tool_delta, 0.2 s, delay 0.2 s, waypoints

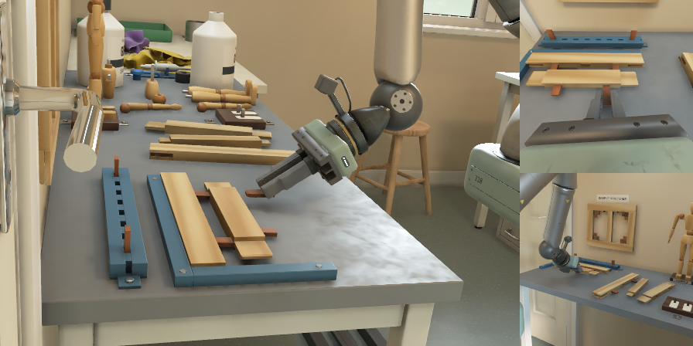R 42 308 862, -80 57 -21, -31 -8 95, 15. Camera 1121, 3 32 95, 100 -9 0

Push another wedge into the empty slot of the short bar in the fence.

R494500511500500510485
